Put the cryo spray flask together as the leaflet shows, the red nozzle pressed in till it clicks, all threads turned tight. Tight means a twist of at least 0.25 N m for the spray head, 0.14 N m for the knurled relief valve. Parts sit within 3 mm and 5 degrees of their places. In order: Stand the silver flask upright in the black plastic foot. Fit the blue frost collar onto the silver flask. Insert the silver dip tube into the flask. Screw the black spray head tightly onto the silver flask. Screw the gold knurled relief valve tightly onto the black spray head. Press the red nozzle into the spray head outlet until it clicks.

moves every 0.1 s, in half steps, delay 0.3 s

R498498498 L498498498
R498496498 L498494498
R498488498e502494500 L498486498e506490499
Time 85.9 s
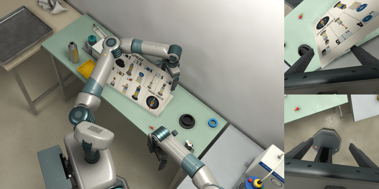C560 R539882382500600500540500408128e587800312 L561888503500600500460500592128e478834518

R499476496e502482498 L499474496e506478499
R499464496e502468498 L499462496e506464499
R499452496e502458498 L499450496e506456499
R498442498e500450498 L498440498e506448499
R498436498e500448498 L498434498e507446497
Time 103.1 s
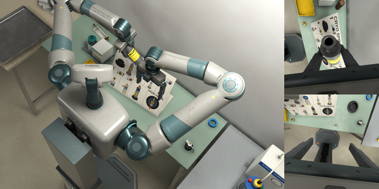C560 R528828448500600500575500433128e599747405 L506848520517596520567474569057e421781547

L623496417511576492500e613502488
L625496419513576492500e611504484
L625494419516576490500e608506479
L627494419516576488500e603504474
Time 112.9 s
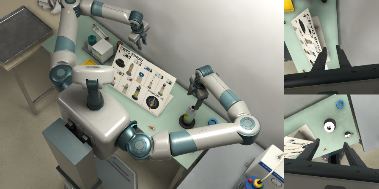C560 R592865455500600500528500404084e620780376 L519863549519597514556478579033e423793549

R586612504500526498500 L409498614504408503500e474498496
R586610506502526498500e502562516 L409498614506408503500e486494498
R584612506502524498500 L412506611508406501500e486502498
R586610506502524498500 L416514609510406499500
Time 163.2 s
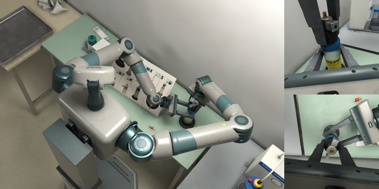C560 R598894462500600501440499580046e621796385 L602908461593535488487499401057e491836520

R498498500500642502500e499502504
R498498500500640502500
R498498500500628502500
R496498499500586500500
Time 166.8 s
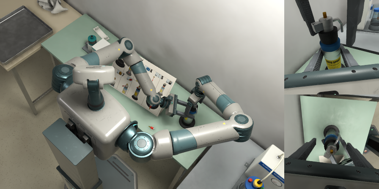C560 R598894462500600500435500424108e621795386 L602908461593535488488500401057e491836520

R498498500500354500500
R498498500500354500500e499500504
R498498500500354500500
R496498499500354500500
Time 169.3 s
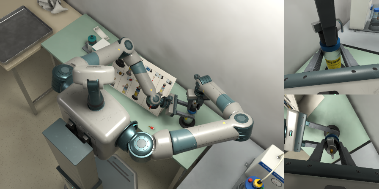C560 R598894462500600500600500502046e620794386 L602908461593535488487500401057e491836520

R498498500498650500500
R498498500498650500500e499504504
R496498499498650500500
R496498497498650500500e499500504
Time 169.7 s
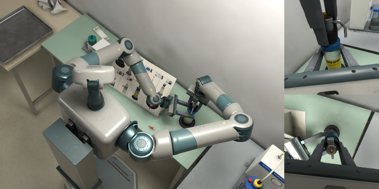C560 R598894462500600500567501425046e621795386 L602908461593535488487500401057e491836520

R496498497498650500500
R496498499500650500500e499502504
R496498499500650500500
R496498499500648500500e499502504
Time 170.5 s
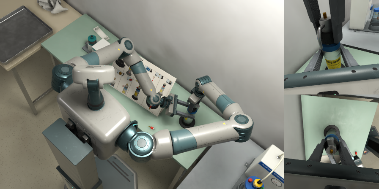C560 R598895462500600501422501437046e621795386 L602908461593535488487500401057e491836519

R496498499500650500500e500506502
R496498499500650500500
R498498500500650502500e500502502
R498498500500648500500
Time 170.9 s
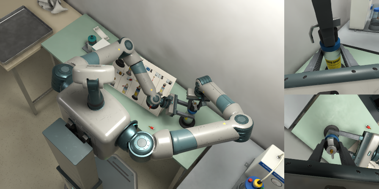C560 R598895462500600500402500518046e621795386 L602908461593535488487500401057e491836519

R498498500500648500500
R496498499500650500500e500504500
R496498499500650500500
R498498500500650500500e500502500
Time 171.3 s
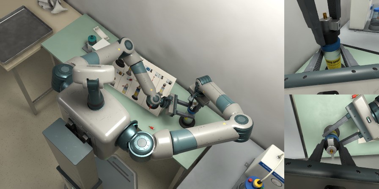C560 R598895462500600500459500591046e621796386 L602908461593535488487500401057e491836519

R498498500500644500500
R498498500500606500500
R498498500500562500500
hold
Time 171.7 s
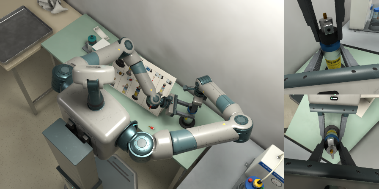C560 R598895462500600500533500594046e621796386 L602908461593535488487500401057e491836519

hold
hold
hold
R496498499500506500522 L498498500500494500531
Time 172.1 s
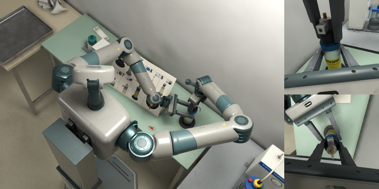C560 R598895462500600500570500571046e621797385 L602908461593534486485500401058e490836520

hold
hold
hold
R496490499 L492494503
R496474499 L475488505
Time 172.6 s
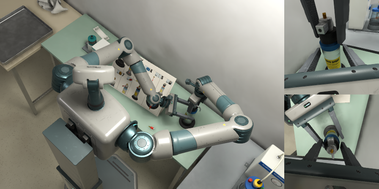C560 R598895462500600500571500570068e621797385 L602909461593534487486500401089e491836520

R496448499e498470502 L448478509
R496414499 L415468512
R498386500500496500500 L397450516493498503500
R500372498501486504500 L397430516482492510500
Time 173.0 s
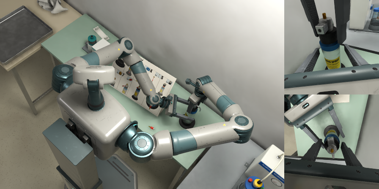C560 R598893462500600500572500569068e621795385 L600908462593535488488500401088e489835521

R505378495505468509500 L415412512465484517500e452422556
R511398492510444518500 L442398510445474529500
R518418490515424522500 L454408514432466537500
R520430489521414523500 L442438522425460542500
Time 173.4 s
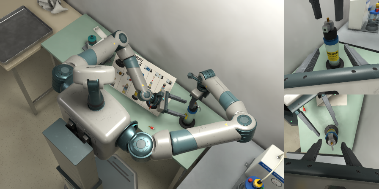C560 R598877462499600501570500571068e621787382 L586901464593536489489496401088e482831529

R520438491525412522520e507512452 L416478535425454542460
R515446492529412520500e506518458 L392512547428450540500
R513460494532412519500e505524464 L377534557430446540500
R511478493536412517500 L368546560432442541500
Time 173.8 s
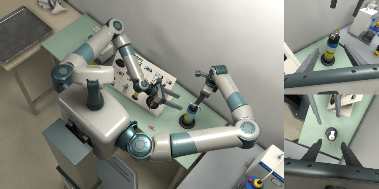C560 R601862461487599506539500592068e622785373 L577887467586549490510463408088e475816536

R511498493540414516500 L368548560436440539500
R509518495544416516500 L368550560440436540500e385506526
R507536495548418515500 L368550560442434540500
R505548497551420511500 L368550560446430541500
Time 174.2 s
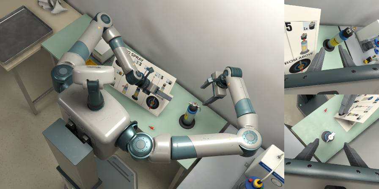C560 R604855459469594513484482597088e623790364 L555892477574567491551435444048e453816544

R503558496555422510500 L366550560448428539500
R503560496557422508500 L366550562452424540500
R503562496559426508500 L366550562456422538500
R503562496564428507500 L366550562460420539500e404496496
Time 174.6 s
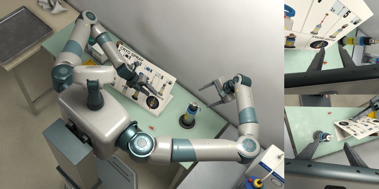C560 R606861459454586519446455571088e623802361 L534900487560579493579439492048e433818547

R503564496566430505500 L366548560464418539500e410494493
R503564496570434504500 L366546560468416538500e413494490
R505562497572436502500 L366546560473416536500e415498486
R505562497574440503500 L364548561477414537500e415500484
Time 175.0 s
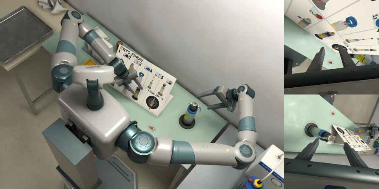C560 R606870459441577524429437530088e623811360 L514908496547588494583459537048e419818547

R503560496577442501500 L364548561481412536500e424502481
R505562497581446499500 L366546562485410536500e430500482
R505562495583450500500 L368544560489412535500e438500481
R505562495583452498500 L372542559493414533500e446500482
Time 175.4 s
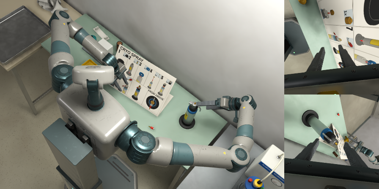C560 R607881458429565528429434475088e621824361 L492916507529596497560485578048e403818545

R505560495583456498500 L388536551496424528500
R505556495581462497500 L414528536499442522500
R503548494573470498500 L444518524500462514500
R503536496557478498500 L470508512
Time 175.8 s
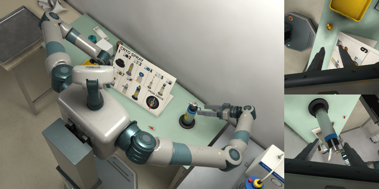C560 R608892458420550533444456429088e617837366 L470924517510599499515499599048e391818541

R501522496537486497500
hold
R498502498
hold
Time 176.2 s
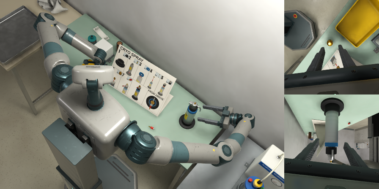C560 R610900457414536535460492409088e612847375 L459928522501600500487501599048e386818539

hold
hold
hold
hold
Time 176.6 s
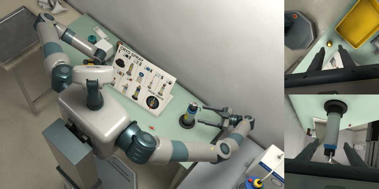C560 R610902457413534535462500407088e611848377 L458928522500600500486500599048e386818539

R499498496 L503498496
hold
hold
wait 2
R490500503 L495510493
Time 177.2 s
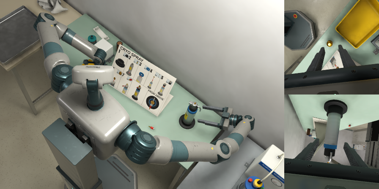C560 R610902457413534535462500407088e611848378 L459928522500600500487500599048e386818539

R477506507 L489524490
R457514516502500500500 L488546486
R442520522 L488560488
R434524525 L491556491
R436524525 L495544495
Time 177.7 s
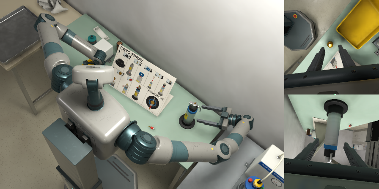C560 R608903458413534535462500407088e611849377 L458930521500600500487500599048e386819539

R447520519
R460514514 L500510498
R475506507
hold
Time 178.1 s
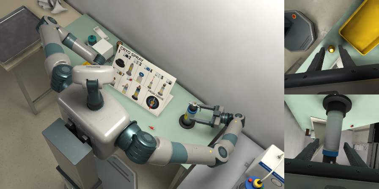C560 R598907462413534535463500407088e609853374 L457939520500600500487500599048e388824539

hold
L498498498502500500462
hold
hold
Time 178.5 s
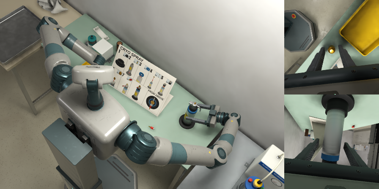C560 R594908464413534535462500407088e608854373 L457940520500600500487500599048e389825539

hold
hold
R498498498500500500460
R498498498500500500460
R498498498500500500465
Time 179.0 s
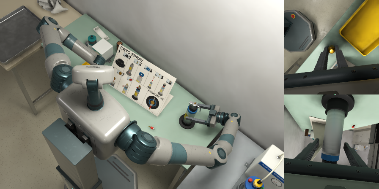C560 R594908464413534535462500407088e608854373 L457940520500600501487499599024e389825539

hold
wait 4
L500482498
L502462498500498500500e499476506
L517432492500490500500e505468509
